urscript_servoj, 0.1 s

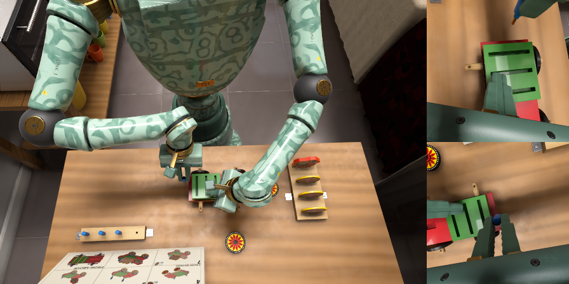R joints 69 34 -92 119 80 -109 134, 406 -125 146, 30 -7 -95, -21 -98 1, 11. L joints 64 5 -82 56 117 -81 -55, 458 -55 90, -27 -46 -85, -87 50 1, 0. Torso joints 379. Base. Camera 645 -105 885, -40 11 -91, 24 97 1
servoj([1.1972, 0.5991, -1.5993, 2.0741, 1.3896, -1.8947, 2.3316]) # right
rq_move(230) # right
servoj([1.1231, 0.0950, -1.4228, 0.9799, 2.0432, -1.4112, -0.9569]) # left
rq_move(255) # left
set_torso([0.379])
set_base([0.000, 0.000, 0.0000])

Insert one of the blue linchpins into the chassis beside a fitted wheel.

servoj([1.2042, 0.4491, -1.6292, 2.0361, 1.4343, -1.9744, 2.4720]) # right
rq_move(255) # right
servoj([1.1145, 0.0834, -1.4265, 0.9562, 2.0326, -1.4045, -0.9698]) # left
set_base([0.000, 0.000, 0.0005])
